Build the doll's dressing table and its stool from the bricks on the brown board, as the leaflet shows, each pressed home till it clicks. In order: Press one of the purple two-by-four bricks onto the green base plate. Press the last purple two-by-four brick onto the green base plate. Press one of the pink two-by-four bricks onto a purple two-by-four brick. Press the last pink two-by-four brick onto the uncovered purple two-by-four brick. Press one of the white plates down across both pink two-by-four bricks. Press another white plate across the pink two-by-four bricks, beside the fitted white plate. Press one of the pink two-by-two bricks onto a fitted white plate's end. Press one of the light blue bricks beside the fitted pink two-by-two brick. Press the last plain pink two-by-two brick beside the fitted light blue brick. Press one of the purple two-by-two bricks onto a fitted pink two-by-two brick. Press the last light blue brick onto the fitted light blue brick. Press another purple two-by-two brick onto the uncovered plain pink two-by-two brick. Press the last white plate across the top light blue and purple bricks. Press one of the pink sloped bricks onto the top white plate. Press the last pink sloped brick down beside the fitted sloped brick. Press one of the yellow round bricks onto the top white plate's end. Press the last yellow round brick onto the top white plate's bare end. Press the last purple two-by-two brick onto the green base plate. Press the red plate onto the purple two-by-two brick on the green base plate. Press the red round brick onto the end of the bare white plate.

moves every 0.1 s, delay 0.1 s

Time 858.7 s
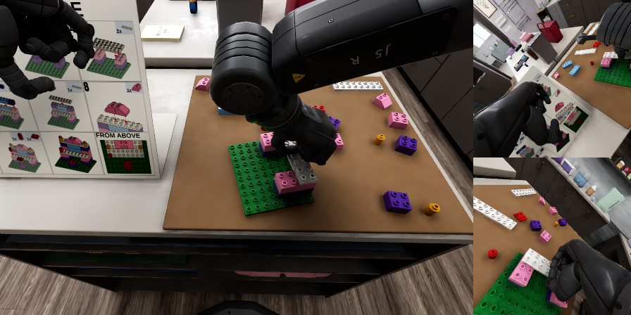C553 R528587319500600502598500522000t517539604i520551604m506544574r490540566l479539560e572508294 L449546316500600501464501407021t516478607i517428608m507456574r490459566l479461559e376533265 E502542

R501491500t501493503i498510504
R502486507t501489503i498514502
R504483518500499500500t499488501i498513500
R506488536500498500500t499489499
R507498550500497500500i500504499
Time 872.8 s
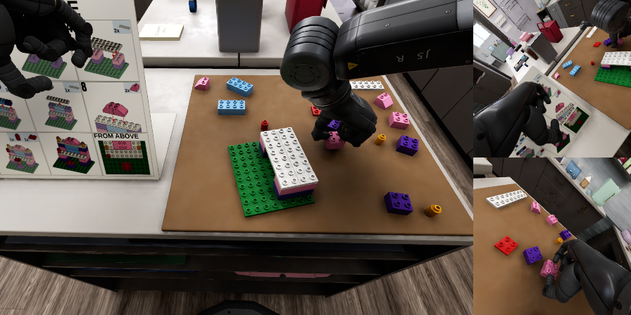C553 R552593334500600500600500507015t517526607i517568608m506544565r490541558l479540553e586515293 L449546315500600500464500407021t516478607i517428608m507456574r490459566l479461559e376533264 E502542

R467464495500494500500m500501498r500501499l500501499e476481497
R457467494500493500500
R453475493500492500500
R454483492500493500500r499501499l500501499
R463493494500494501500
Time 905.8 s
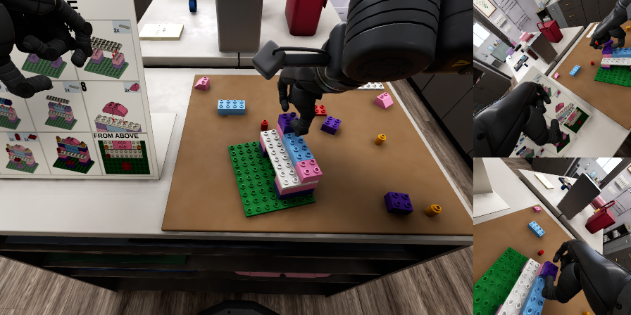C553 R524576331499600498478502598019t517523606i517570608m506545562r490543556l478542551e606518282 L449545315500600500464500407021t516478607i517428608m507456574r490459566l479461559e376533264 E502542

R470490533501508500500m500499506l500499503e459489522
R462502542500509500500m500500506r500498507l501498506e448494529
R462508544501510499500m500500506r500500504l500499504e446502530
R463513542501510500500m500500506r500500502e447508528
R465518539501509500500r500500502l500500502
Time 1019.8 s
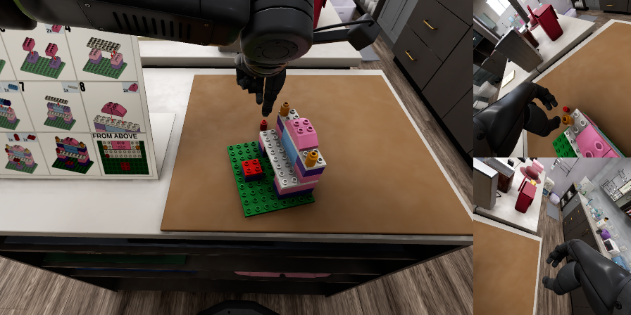C553 R576523330500600500537500593027t515525625i524567625m506568626r490540566l478539559e618508257 L515578342500600499500499400023t515471624i524433625m506433625r490460565l478461559e438515300 E502542

L500517501
hold
hold
hold
hold
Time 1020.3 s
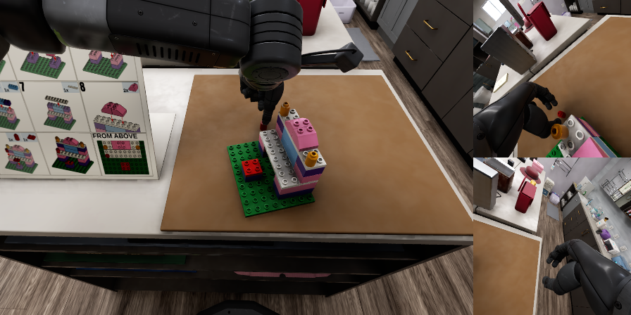C553 R576522330500600500537500593027t515525625i524567625m506568626r490540566l478539559e618508257 L516585345500600500497500400027t515474624i524432625m506432625r490460566l478461559e438519302 E502542

L499505500500501500500
L499510500
L499517499e502506503
L500519499t500498500i500502500m500502500
L500515499t500497500m500501500
L499508499t500499500m500501500
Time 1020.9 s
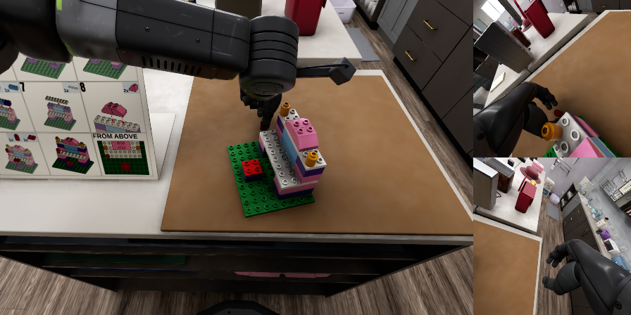C553 R576523330500600500537500593027t515525625i524567625m506568626r490540566l478539559e618508257 L516591345500600500496500400026t515474624i524433625m506433625r490460566l478461559e439521303 E502542

L499501499t500497500i500502500m500501500
Lt500492498i499504499m500504499r500500498l501500498
Lt500499500i500501500m500501500r501500500l501500500
Lt500496499i500503499m500502499r500500499l500500499
Lt500500502i500503501m500503501r500500501l500500501
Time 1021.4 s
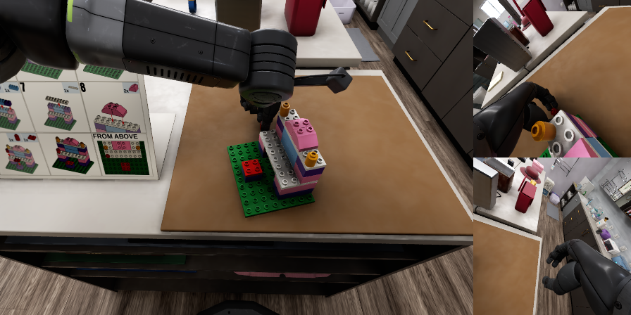C553 R576523330500600500537500593027t515525625i524567625m506568626r490540566l478539559e618509257 L516593345500600500496500400017t515468623i523436625m506436625r490460565l479461559e439523304 E502542

Lt500499501
Lt500499501i500503501m500503501
Lt500495500i500506500m500505500
Li500506500m500505500
Lt499500500m500503500
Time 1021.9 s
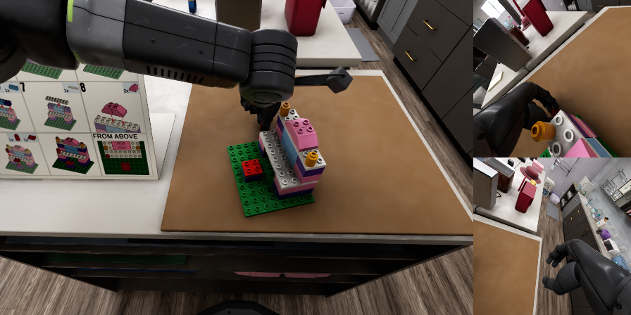C553 R576523330500600500537500593027t515525625i524567625m506568626r490540566l478539559e618509257 L516593345500600500496500400010t515466625i524441626m506440626r490460566l479461559e439523304 E502542

Lt500494498i499503498m500502498
Lt501488496i499505497m500504497r500500497l500500498
Lt502483494i499506497m500506497l501500497
Lt502485495r500500497
Lm500507497r500500497l501499497
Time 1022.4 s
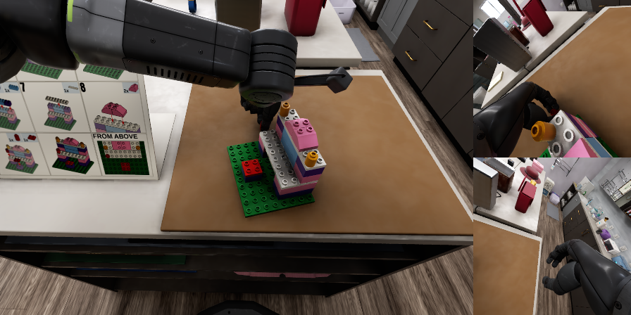C553 R576523330500600500537500593027t515525625i524567625m506568626r490540566l478539559e618509257 L516593345500600500496500400007t515464624i524443625m506441625r490460563l479461557e439523304 E502542

Li498507498r500500497
Ll500500498
Lr500500497l500500498
hold
L499497499r500499497l500499498
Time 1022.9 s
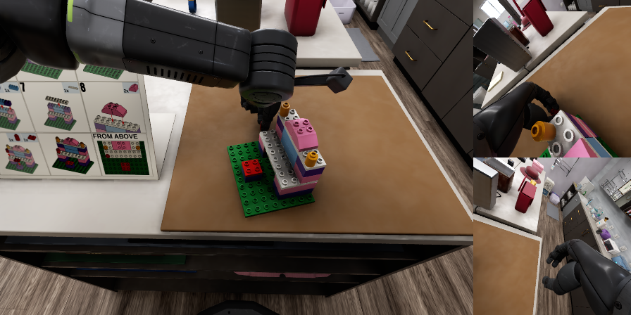C553 R576523330500600500537500593027t515525625i524567625m506568626r490540566l478539559e618509257 L516593345500600500496500400007t515464624i524443626m507441625r490460559l479460554e439523304 E502542

L499494499
L499483499
L499471499r499499499l500499499
L499457498e496482491
L498451496e497477488
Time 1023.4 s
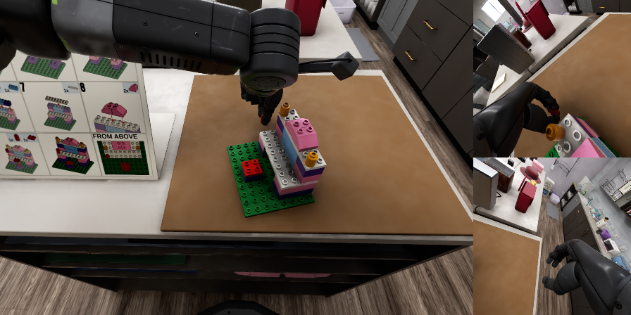C553 R576523330500600500537500593027t515525625i524567625m506568626r490540566l478539559e618508257 L516586345500600500496500400007t515464624i524443626m507441625r490459557l478459552e439521303 E502542

L496453487500501499500r500498499
L495464476500501498500
L494488466501502497500
L493509464501502497500
L494521471
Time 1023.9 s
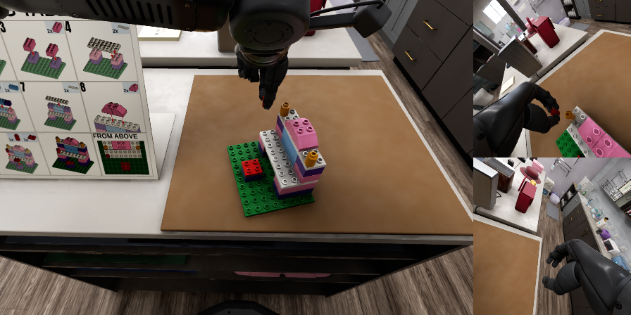C553 R576523330500600500537500593027t515525625i524567625m506568626r490540566l478539559e618509257 L514571336503600501494501400007t515464624i524443626m507441625r490457556l478459551e434511297 E502542

L496519482500501498500
L499511492e499500500
L499504496e500500500
Le501498499
hold
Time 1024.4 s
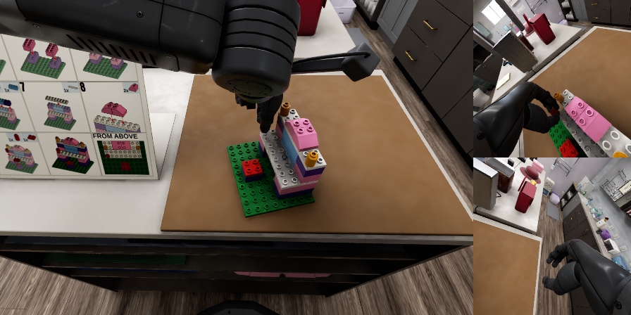C553 R576523330500600500537500593027t515525625i524567625m506568626r490540566l478539559e618509257 L514578330505600501493502400007t515464624i524443626m507441625r490457556l478459551e432512297 E502542

hold
L501502500500500501500
L502505499500500502500
L502506499
L500504499500499501500
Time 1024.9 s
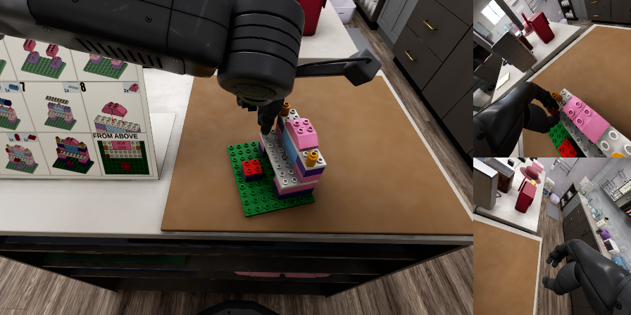C553 R576523330500600500537500593027t515525625i524567625m506568626r490540566l478539559e618509257 L514579330503600501492501400007t515464624i524443626m507441625r490457556l478459551e433512298 E502542

L499502499500492500500
L499501499500485500500
L500502499500480500500
L500503499500479500500
L499503499500478500500t503487496m499508497
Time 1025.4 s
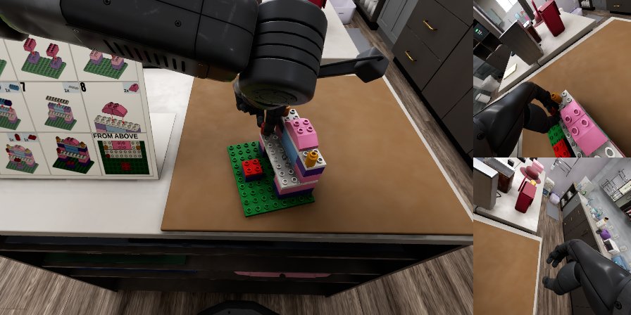C553 R576523330500600500537500593027t515525625i524567625m506568626r490540566l478539559e618509257 L514580330503600502512501401007t515464624i524443626m507441625r490457556l478459551e438512298 E502542

L499503499500480500500e522497499
L500503499500486500500
hold
hold
L499503499
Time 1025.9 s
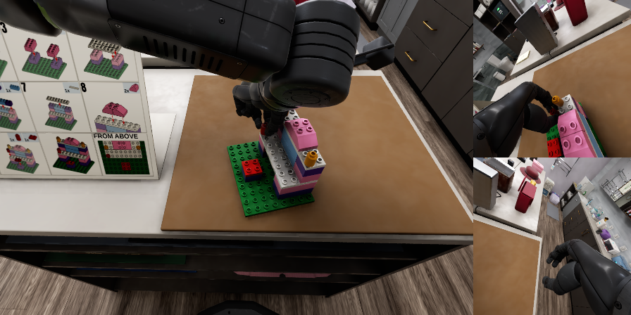C553 R576523330500600500537500593027t515525625i524567625m506568626r490540566l478539559e618509258 L514580330502600503534502406007t515464624i524443626m506441625r490457556l478459551e446511298 E502542

hold
L499502499
L499504499
L499505499
L499505499
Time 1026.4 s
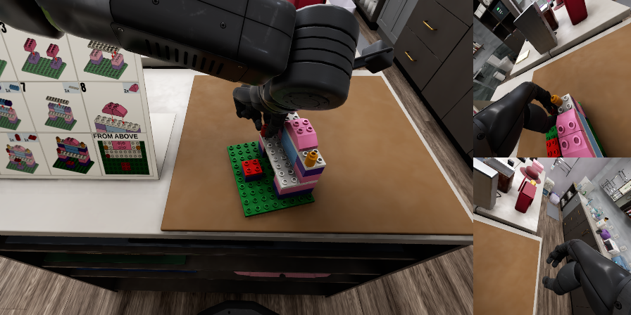C553 R576523330500600500537500593027t515525625i524567625m506568626r490540566l478539559e618509258 L514581330502600503534502406007t516464624i524443626m506442625r490457556l478459551e446511299 E502542

hold
L499504499499500500500
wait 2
L499502499t500490497i499505498m500504498
L499500499500500500500t500496499i500502499m500502499
L499499500t500501500i500499500m500499500
L499498499t500501500i500499500m500499500
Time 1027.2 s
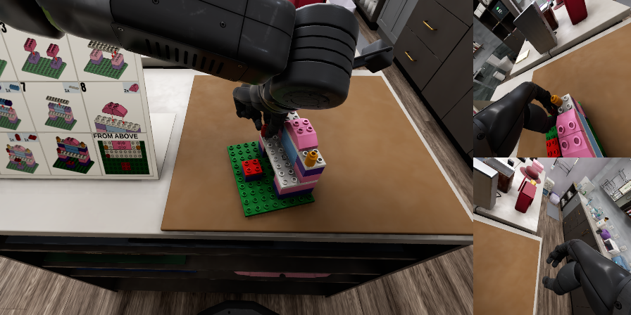C553 R576523330500600500537500593027t515525625i524567625m506568626r490540566l478539559e618509258 L514581330502600502534502406008t516465624i524443625m506441625r490457556l478459551e446511299 E502542

L499497499t500502500i500498500m500498500
L499494499t500502500i500497500m500497500
L499490499t500505500i500493500m500494500r500501501l500501501
L498485499t500502500i500496500m500497500r500501502l500501503
L495477501t499506500i500493500m500493500r500502506
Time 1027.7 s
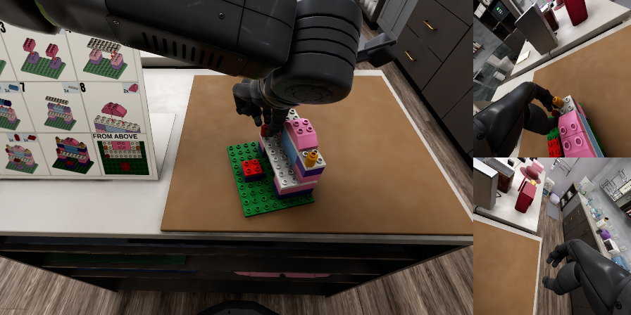C553 R576523330500600500537500593027t515525625i524567625m506568626r490540566l478539559e618508257 L514579330502600502534501406018t516470625i524437626m506436625r490458557l478459552e445511298 E502542

L491468503t499510500i500490500m500491500r500500504
L484458507499500501500t499509500r500501503l501502503e484484488
L477452511r500500502l501502503
L472450513499500501500l501501503
L471455513499500501500r500500502
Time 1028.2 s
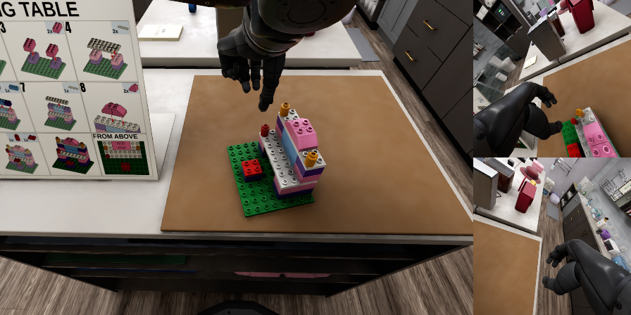C553 R576523330500600500537500593027t515525625i524567625m506568626r490540566l478539559e618509257 L508561333502600502534501406037t515479625i524427626m506427625r490459562l479461557e439505294 E502542

L477468510499500501500r500500502l500500502
L484481507499500501500r500500502
L491492503r500500502
Ll500500501
Lr500501501
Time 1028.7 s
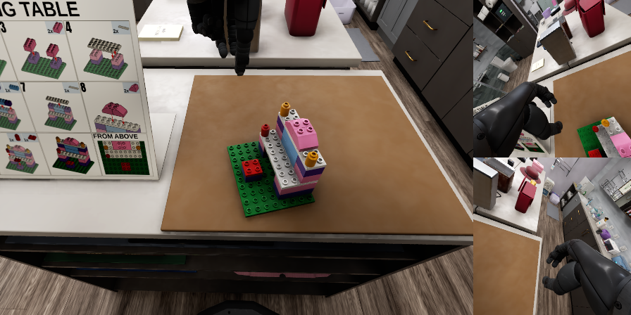C553 R576523330500600500537500593027t515525625i524567625m506568626r490540566l478539559e618509257 L500550337500600500534500406038t515480625i524427626m506427625r490459565l478461559e432502290 E502542

hold
hold
hold
hold
hold
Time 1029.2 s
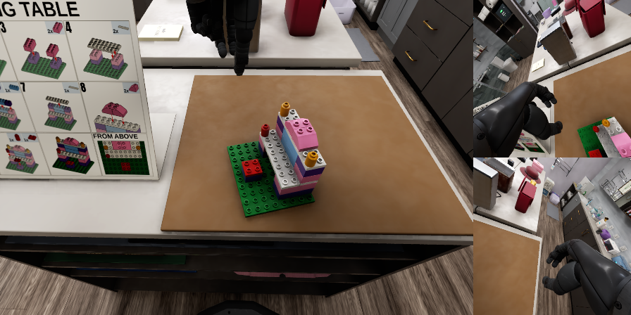C553 R576523330500600500537500593027t515525625i524567625m506568626r490540566l478539559e618509257 L500550337500600500534500406038t515480625i524427626m506427625r490460566l478461559e431502290 E502542

hold
hold
hold
hold
hold
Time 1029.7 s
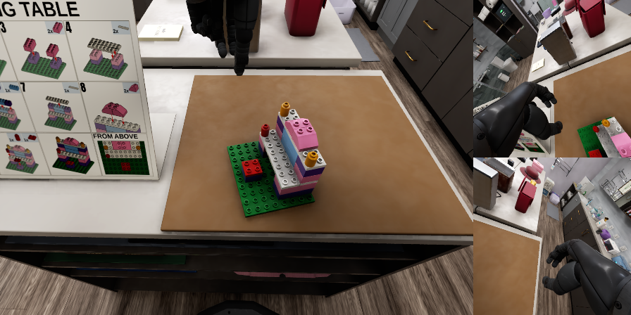C553 R576523330500600500537500593027t515525625i524567625m506568626r490540566l478539559e618509257 L500550337500600500534500406038t515480625i524427626m506427625r490460566l478461559e432502290 E502542

done
